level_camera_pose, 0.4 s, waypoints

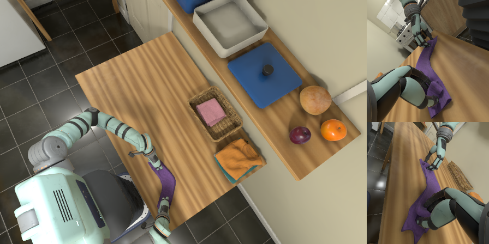R -8 1202 -55, 0 100 -2, 23 2 97, 26, tips 13 20 105, 17 59 105, 4 59 105. L -57 1201 153, -1 100 2, -67 -2 74, 27, tips 12 -19 104, 18 -59 105, 3 -59 105. Base. Camera 1221, 7 95 31, 100 -8 0
R498800236500600498523502597026t500500500i500500500m500500500 L486800288499600502433498574027t500500500i500500500m500500500 B500500500

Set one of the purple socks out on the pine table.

R498801235501600503523497597038t500493500i500506500m500507500 L485801289502600498433503574039t500506500i500494500m500494500
